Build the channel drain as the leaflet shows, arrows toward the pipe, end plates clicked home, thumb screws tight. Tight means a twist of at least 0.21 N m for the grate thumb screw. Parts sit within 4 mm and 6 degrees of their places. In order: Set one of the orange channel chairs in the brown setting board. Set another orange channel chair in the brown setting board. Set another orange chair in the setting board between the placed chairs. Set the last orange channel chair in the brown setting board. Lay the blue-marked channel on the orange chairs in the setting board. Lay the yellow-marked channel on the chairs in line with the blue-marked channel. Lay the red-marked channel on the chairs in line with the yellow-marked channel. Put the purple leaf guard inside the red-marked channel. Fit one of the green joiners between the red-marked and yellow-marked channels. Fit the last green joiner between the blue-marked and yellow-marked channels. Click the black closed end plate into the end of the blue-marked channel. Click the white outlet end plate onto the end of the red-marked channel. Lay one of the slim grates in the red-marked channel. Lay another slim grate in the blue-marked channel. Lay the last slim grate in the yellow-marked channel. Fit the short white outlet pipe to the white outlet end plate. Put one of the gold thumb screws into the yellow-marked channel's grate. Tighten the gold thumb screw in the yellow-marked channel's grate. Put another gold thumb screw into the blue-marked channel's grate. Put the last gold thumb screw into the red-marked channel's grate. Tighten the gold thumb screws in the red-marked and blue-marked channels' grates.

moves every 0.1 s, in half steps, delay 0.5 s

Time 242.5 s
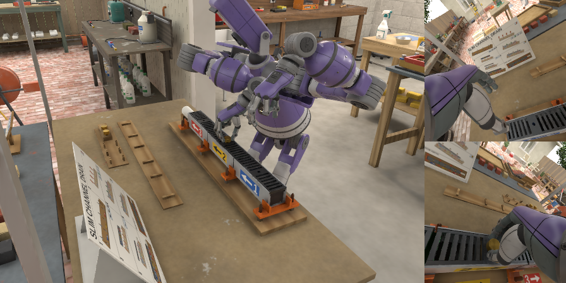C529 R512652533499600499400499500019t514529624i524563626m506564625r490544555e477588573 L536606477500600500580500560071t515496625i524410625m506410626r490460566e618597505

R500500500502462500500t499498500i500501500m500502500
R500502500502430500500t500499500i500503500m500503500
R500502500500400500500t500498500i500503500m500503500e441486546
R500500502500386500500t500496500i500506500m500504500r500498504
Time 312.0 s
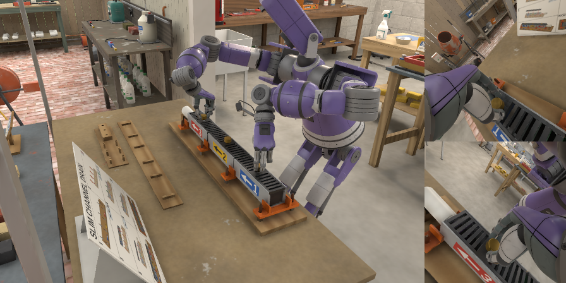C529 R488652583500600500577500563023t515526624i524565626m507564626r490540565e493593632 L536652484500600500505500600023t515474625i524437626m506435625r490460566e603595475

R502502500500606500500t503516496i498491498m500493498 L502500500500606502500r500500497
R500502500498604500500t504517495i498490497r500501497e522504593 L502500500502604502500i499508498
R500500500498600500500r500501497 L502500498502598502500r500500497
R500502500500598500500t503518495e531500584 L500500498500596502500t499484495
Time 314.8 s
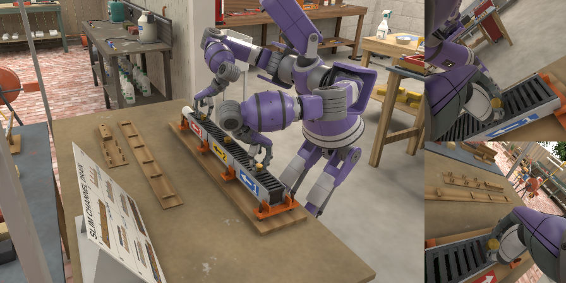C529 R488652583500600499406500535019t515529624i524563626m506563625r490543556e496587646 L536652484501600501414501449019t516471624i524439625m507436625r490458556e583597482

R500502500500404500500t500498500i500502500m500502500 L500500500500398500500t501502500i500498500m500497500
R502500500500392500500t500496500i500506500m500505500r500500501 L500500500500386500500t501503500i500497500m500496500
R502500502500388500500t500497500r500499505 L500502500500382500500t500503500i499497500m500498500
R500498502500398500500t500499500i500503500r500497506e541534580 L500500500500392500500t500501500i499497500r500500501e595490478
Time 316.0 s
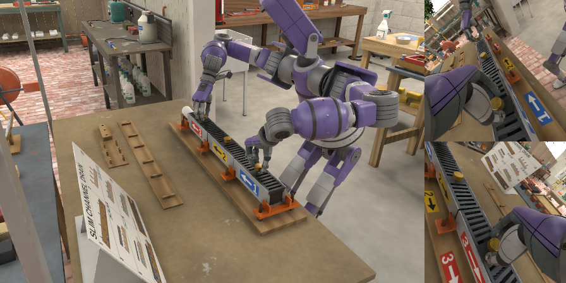C529 R488652583500600501468501405031t515524625i524570626m506569625r490540565e508600679 L536652484501600500561499421030t515476624i524430625m507431625r490460562e619597472

R500500500500420500500 L500500500500414502500
R502500500500420500500 L498498498500414500500e494504498
R500502500500414500500 L498498498500410500500
R498500500502412500500 L498500498500404500500
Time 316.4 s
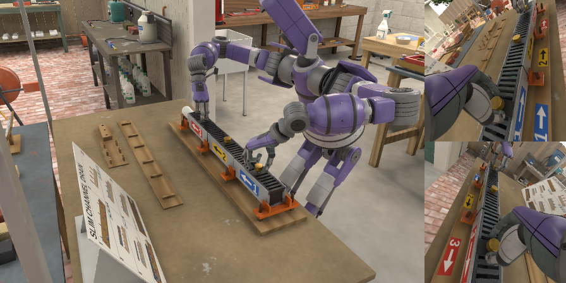C529 R488652583500600501527501404031t515524625i524570626m506569625r490540566e504602674 L536652484501600500596499473031t515476624i524430625m507430625r490459566e631597473

R500500500502402500500e470494414 L498500498500394500500e424466501
R500502500502396500500e478484413 L498502498500388500500
R498500500500390502500 L498500498498384500500
R498500500500390502500e489488419 L500500498498388498500e391472519
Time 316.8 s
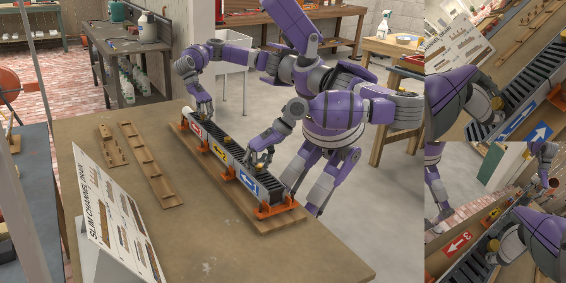C529 R488652583500600500578500437031t515524625i524570626m506569625r490540566e497603661 L536652484501600500593499536031t515476624i524430625m507430625r490459566e631599473

R498502498502390502500e497464424 L500498500498426498500e435482512
R498500498502394502500e506448437 L502500502500470498500
R500498500502430502500e505464460
hold
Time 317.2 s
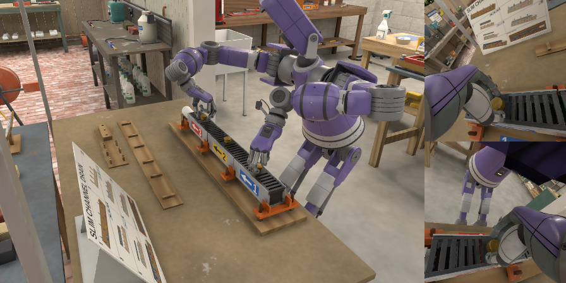C529 R488652583500600500600500509031t515524625i524570626m506569625r490540566e492601643 L535652484500600501538499593031t515476624i524430625m507430625r490459566e613592474

R498500502500496500500 L498500500
hold
hold
hold
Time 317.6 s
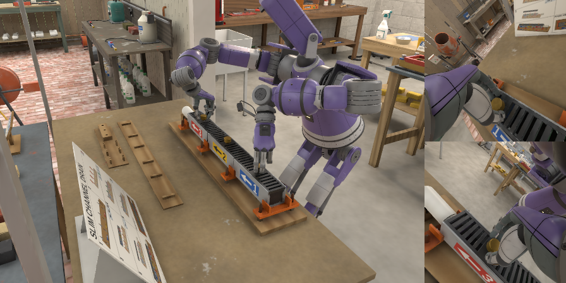C529 R488652583500600500570500571031t515524625i524570626m506569625r490540566e493594630 L536652484500600500505500600031t515476624i524430625m507430625r490459566e603590476

hold
R500502502500504500500t500506500i500493500m500496501 L500500502500502500500t500496500i500505500m500504500
R500502500500506500500 L500500502500506500500
R500500500500506500500t500506500i500493500m500495500 L500500500500506500500t500496500i500505500m500504500
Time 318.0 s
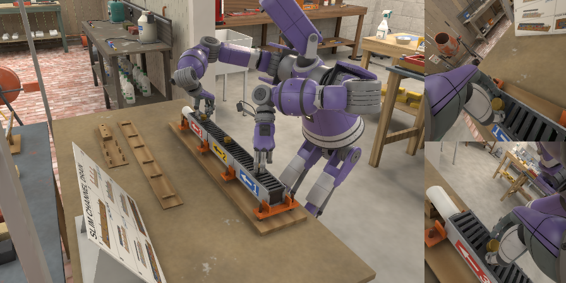C529 R487652583500600500568500573031t515524625i524570626m506569625r490540566e493594630 L536652484500600500505500600031t515476624i524430625m507430625r490459566e603590476

R502500500500506500500t500500499i500493499m500494499 L500500500500506500500t500501500i500505500m500504500
R502500502500508500500i500493499m500494499 L500500500500508500500i500505500m500504500
R500500500500512500500t500506498i499497499m500499499 L500500500500512500500i500501500m500504500
R500500498498520500500t501514497i499497499m500498499r500500498 L500500500500520500500t500498500i500502500m499500500
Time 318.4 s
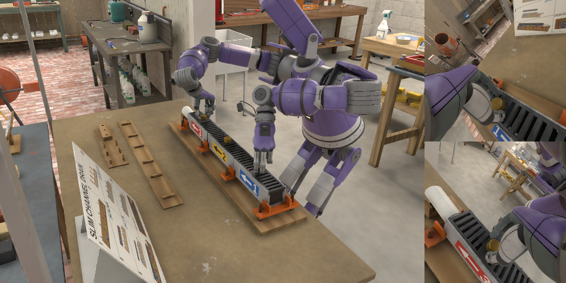C529 R487652583500600500570500571025t515526625i524565626m506567626r490540566e493594630 L536652484500600500507500600026t515474624i524434625m507433625r490459566e604590476

R500500500498534500500t502521495i498494497m500495497r500500497e501496516 L500500500500534500500t500492499i499505499m500502499r500500499
R500500500500564500500t503521495i498491497m500492497 L500500502500564500500t501486497i499508498m500505498r500500497e563510488
R502500500500592500500t503519495r500500497 L502500500500592500500t501485496i499508497m500507497
R502500500500606500500r500500497e507506574 L502500500500606502500t500485496r500500497e602530492
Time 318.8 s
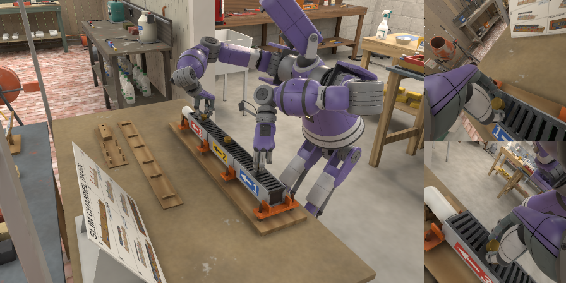C529 R488652583500600501575500567022t514525624i524561626m506563626r490540566e493594631 L536652484500600500513500599023t515475624i524437626m507436625r490459566e605590475

R502500500500606500500 L502500500500606502500t500484495i498509497m499507497r500500497
R500500500500602500500r500501497e519500585 L502500500500602500500
R500500500498594500500 L502500500502594500500t500485496m500507497r500500497
R500500500498590500500 L500500500502590502500
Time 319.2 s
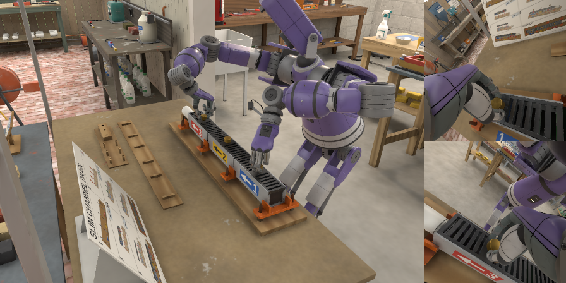C529 R488652583499600500596500527019t514529624i524562626m506564625r490540563e493595638 L535652484501600500555499583020t516472624i524438626m506437625r490459564e617593473

R500500500500586500500r500501497e531500574 L500500500502586502500r500499497
R500500500500588500500 L500500498500588500500
R498502500500592500500 L500500498500592500500e465518492
R498502500498594500500e536514564 L500500500500596500500t499485496r500499498
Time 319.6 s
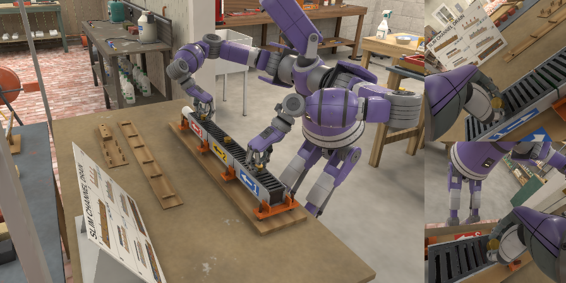C529 R488652583499600500588501453019t515529624i524562626m506564625r490541559e496595656 L536652484501600500597499523019t516472624i524437626m506437625r490459561e632599473

R498500500498592500500 L500500500502594500500
R500500500500588500500e522518537 L500500500500588500500
R500502500500586500500 L500500500500584500500
R500502500500586500500e505510510 L500500500500584500500
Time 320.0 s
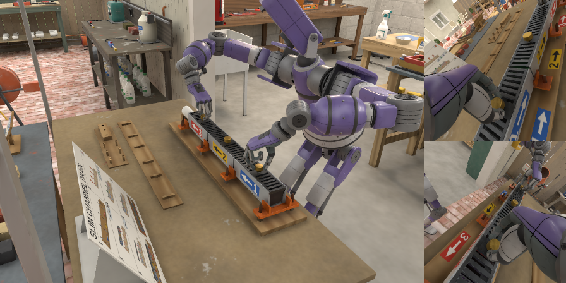C529 R488652583500600501541501409019t515529624i524562626m506564625r490542556e503596670 L536652484500600499591499459020t516472624i524438626m506437625r490458558e630602472

R500500500500588500500 L500500500500588500500
R498500500500592500500 L500500500498590500500e413498516
R498502500500596500500 L498500500498596500500e413488524
R498502500500602500500 L498502498498600500500
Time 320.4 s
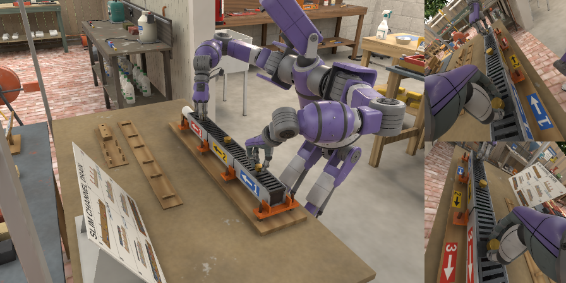C529 R488652583500600500476500403019t514529624i524562626m506564625r490542556e508599679 L536652484500600500547500412020t515472624i524438625m506437625r490458556e616604471

R498502500500608500500 L500502498498606498500e422488531
R498500500500612500500 L500500500498610498500e430474533
R498500502502610500500 L498500500498608498500e446454534
R500500502502580500500 L500500498498580500500e468458526
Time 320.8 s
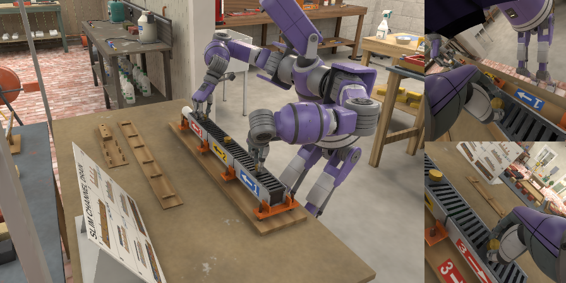C529 R488652583500600500421500439019t514529624i524562626m506564625r490542556e505596674 L536652484499600501481500402020t515472624i524438625m506437625r490458556e598603474

R500500500502536502500 L500500498498538500500
R502500502500510500500
hold
hold
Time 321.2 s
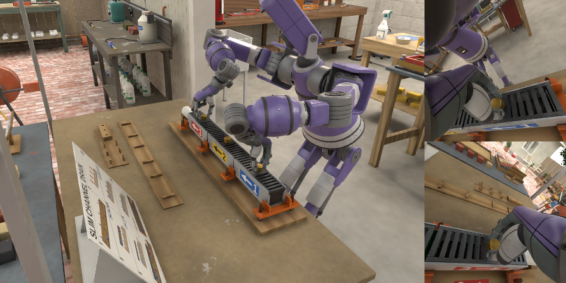C529 R487652583500600500401500515019t515529624i524562626m506564625r490542556e497589652 L536652484500600501417501444020t515472624i524438625m506437625r490458556e584598481

hold
hold
L502500498
hold
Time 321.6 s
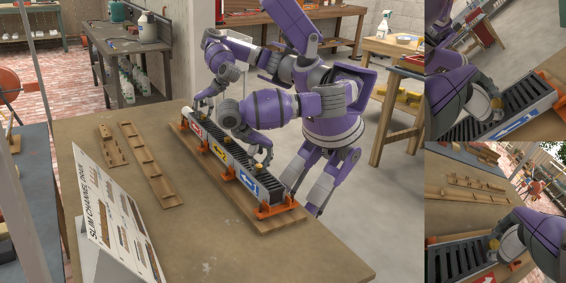C529 R487652583500600500405500531019t515529624i524562626m506564625r490542556e496588647 L536652484500600501409500459019t515472624i524438625m506437625r490458556e582596482

hold
Rt504517495r500501500 Li499508498m500506498r500499500
R500500500500496500500t502508498i499495498m500496498 L500500498500496500500t500493498i499504499m500503499
R500500500500490500500t499500500i500501500m500501500r500499500 L500500498500488500500t500501500i500499500m500500499r500501500
R500500500500478500500t499499500r500499500 L500500500500478500500m500499500r500501500
R500500498500462500500t499498500i500501500m500502500 L500500500498464500500t501502500i500498500m500499500
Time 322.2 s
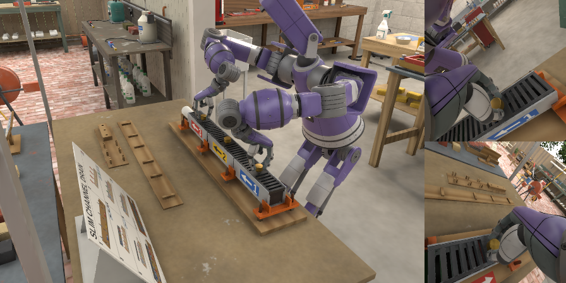C529 R487652583500600500405500531019t515529624i524562626m506564625r490542556e496588647 L536652484500600500409500459019t514472624i524438625m506437625r490458556e582596482

R500502500500434500500t499498500i500502500m500502500 L500500500500430500500t501502500i500498500m500498500e525502486
R502500500500408500500t500497500i500503500m500503500 L500500502500400500500t501503500i500497500m500497500
R502500500500394500500t500496500i500506500m500504500r500499504 L500500502500386500500i500497500m500497500
R502500502500394500500t500498500m500503500r500499505 L500502500500386500500i500497500
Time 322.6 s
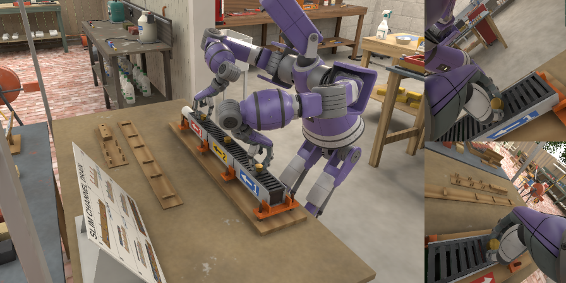C529 R487652583500600500403500522022t515527625i524564626m506565625r490542556e496588649 L536652484500600500413500451022t514474624i524437626m506435625r490458556e583596482

R500498502498400500500m500501500r500498506 L500500500500390502500i500496500r500501505
R498498500498406500500r500499506 L500498500500398502500m500499500
R498500500498410500500 L500498500502404502500t500499500r500500506
R498500500498414500500i500499500e511510513 L500500500502408502500r500501505e586476497
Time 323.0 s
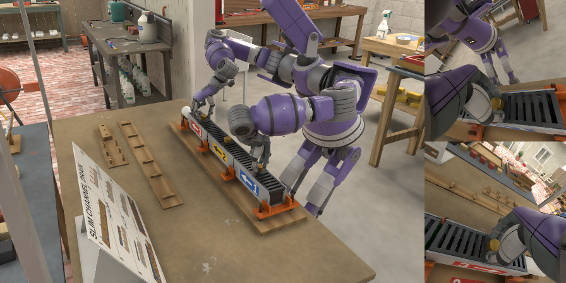C529 R488653583500600501408501462029t515524625i524567626m506569626r490542557e501594667 L536652484500600499461500408028t515476624i524434626m506432625r490458556e593597477

R498500500500414500500r500500501 L500500500500406502500r500501504
R498498500500416500500r500500501 L500498502500408502500r500501503
R500498500500420500500 L500498502500416502500
R500500500500420500500 L500500500500416500500
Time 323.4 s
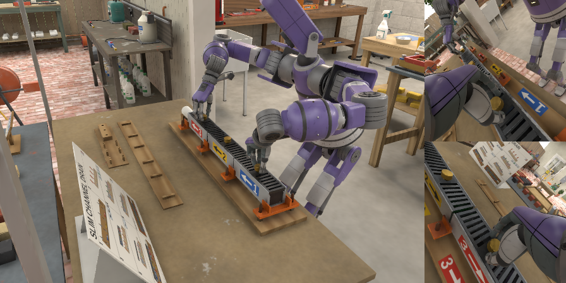C529 R488652583500600501456500410032t515523625i524570626m506570625r490540564e508600679 L536652484501600499537499407031t515477624i524430626m506431625r490459561e613599472

R500500500500422500500 L498500500502418500500e536512502
R502500500500424500500 L498500502502420500500e524524498
R500502500500424500500 L500502498500418500500e512522497
R500502500500420500500 L500500498498412500500
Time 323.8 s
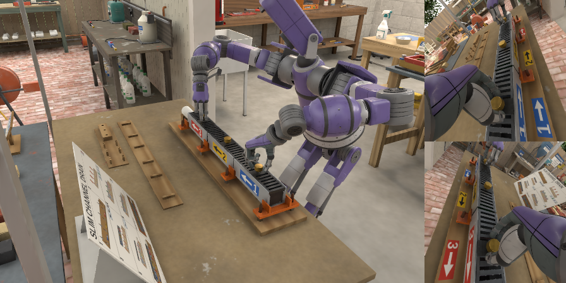C529 R488652583500600500515501401031t515523625i524569626m506570625r490540566e505601676 L536652484500600499587499450031t515476624i524430626m506430625r490460566e628596473

R500500500500418500500 L498498498500408502500
R498502500502410500500 L498498498500400500500
R498500500502402500500e477492415 L498500498500392500500
R498500500500394502500e482482409 L498500498498384500500
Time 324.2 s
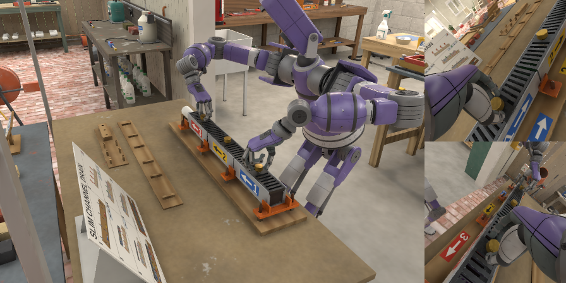C529 R488652583500600500566500425031t515523625i524569626m506570625r490540566e499601665 L536653484501600500600499508031t515476624i524430626m506430625r490460566e633599473

R500500500500392502500 L500500498498384500500
R500500500502394502500e493488426 L500500500498418498500e415478515
R500500500502394502500e502462432 L500500502500464498500
R500500500502422502500e507454455
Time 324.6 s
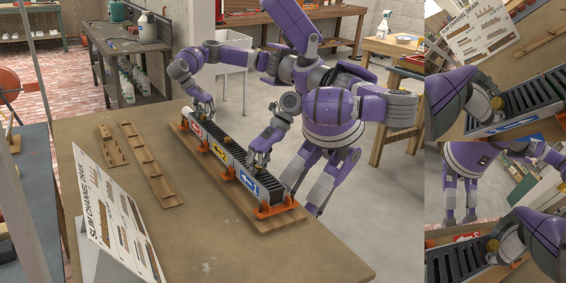C529 R488652583500600500598500482031t515523625i524569626m506570625r490540566e493601649 L536652484500600501569499573031t515476624i524430626m506430625r490460566e623596473

R500498500502466500500
R498500500500494500500 L500500500
hold
hold
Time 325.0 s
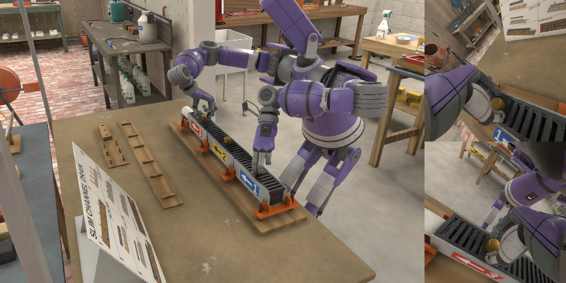C529 R488652583500600500581500558031t515523625i524569626m506570625r490540566e492597633 L535652484500600500517500599031t515476624i524430626m506430625r490460566e607591475

hold
R502500500500502500500t500505500i500494500m500496500 L500500500500502500500t500496500i500505500m500503500
R502500500500504500500t500506500i500493500m500495500 L500500502500504500500t500495500i500506500m500505500
R500500500500504500500t500506500i500493500m500495500 L500500502500506500500i500506500
